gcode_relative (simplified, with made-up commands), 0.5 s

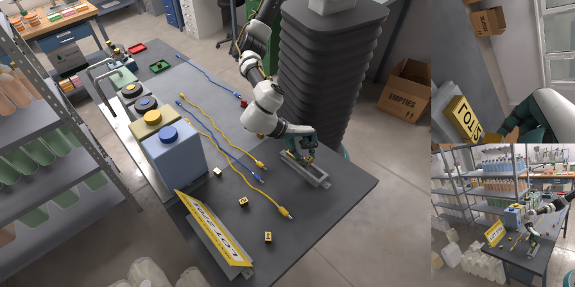R 481 -362 62, 61 22 -77, -33 95 1, 11, tips 15 28 124, 16 62 126, 7 45 63, -10 42 56, -22 42 51. Base. Camera 877 -686 685, -67 9 -74, 27 95 -14

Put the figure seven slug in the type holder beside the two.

G91 G1 X-0.6 Y0.0 Z-3.3 A0.0 B0.0 C0.0 S0.0
